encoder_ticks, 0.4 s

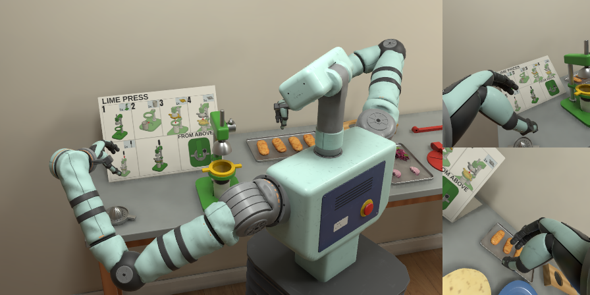R joints 113 84 -107 138 -147 90 -94, 421 -252 222, 9 4 -100, 89 -46 6, 25, tips 13 20 104, 18 58 105, 3 58 105. L joints 26 55 22 98 133 -101 32, 456 345 301, 2 -64 -77, -86 39 -34, 65, tips 13 0 104, 18 -78 105, 3 -78 105. Torso joints 309. Base. Camera -636 851 1103, 66 -52 -54, -62 -78 0
3332,2999,835,3622,376,3071,980,25,13,20,104,18,58,105,3,58,105,2346,2678,2295,3162,3561,901,2410,65,13,0,104,18,-78,105,3,-78,105,309,0,0,2048

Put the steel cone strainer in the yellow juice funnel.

3316,3132,817,3610,381,3025,897,40,13,13,104,18,66,105,3,66,105,2384,2638,2234,3093,3500,881,2313,43,13,-13,104,18,-66,105,3,-66,105,309,0,0,2048
